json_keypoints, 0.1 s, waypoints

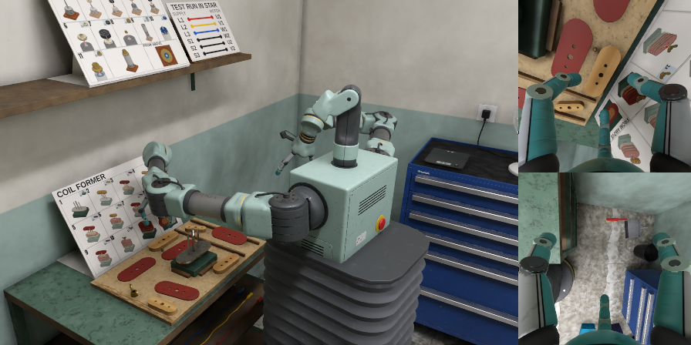R 432 -358 204, 39 -14 -91, -28 -96 2, 142, tips 0 -82 147, 71 41 147, -71 41 147. L 632 151 108, 0 4 -100, 43 90 3, 76, tips 0 46 147, 40 -23 147, -40 -23 147. Camera -520 998 878, 59 -71 -39, -76 -65 1
{"right": {"points": [385.0, -341.6, 313.1, 454.6, -280.2, 201.9, 409.1, -435.7, 205.7], "thumb": [0.0, -81.9, 146.6], "index": [70.8, 40.8, 146.7], "middle": [-70.8, 40.8, 146.7]}, "left": {"points": [632.0, 146.8, 227.7, 652.9, 194.4, 109.3, 611.2, 107.6, 106.2], "thumb": [0.0, 46.2, 146.6], "index": [40.0, -23.1, 146.8], "middle": [-40.0, -23.0, 146.8]}}

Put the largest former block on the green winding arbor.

{"right": {"points": [384.5, -341.5, 312.7, 454.1, -280.1, 201.5, 408.6, -435.7, 205.3], "thumb": [0.0, -81.8, 146.7], "index": [70.7, 40.8, 146.8], "middle": [-70.7, 40.8, 146.8]}, "left": {"points": [638.7, 147.3, 179.8, 656.0, 192.5, 59.8, 620.2, 102.6, 59.8], "thumb": [0.0, 46.0, 146.6], "index": [40.3, -23.2, 146.8], "middle": [-40.3, -23.2, 146.8]}}
